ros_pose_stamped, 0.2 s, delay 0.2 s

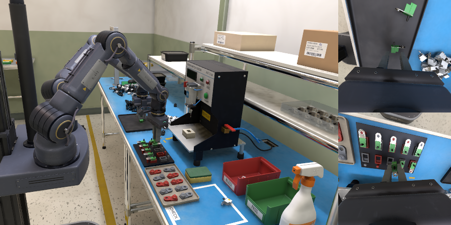R 487 -14 77, 0 5 -100, -28 96 5, 15. L 509 361 46, 0 0 -100, 100 7 0, 30. Base. Camera 140 -1120 622, 32 88 -34, 94 -33 5
right_pose: {position: {x: 0.4866, y: -0.0138, z: 0.0771}, orientation: {x: -0.142, y: 0.990, z: 0.026, w: 0.002}}
right_gripper: {position: 0.0151}
left_pose: {position: {x: 0.5092, y: 0.3612, z: 0.0461}, orientation: {x: 0.680, y: 0.733, z: 0.000, w: 0.002}}
left_gripper: {position: 0.0303}
base: {forward: 0.0000, left: 0.0000, turn_left: 0.000}

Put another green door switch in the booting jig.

right_pose: {position: {x: 0.4897, y: -0.0256, z: 0.0735}, orientation: {x: -0.012, y: 1.000, z: 0.000, w: 0.002}}
right_gripper: {position: 0.0001}
left_pose: {position: {x: 0.5091, y: 0.3612, z: 0.0458}, orientation: {x: 0.681, y: 0.733, z: 0.000, w: 0.002}}
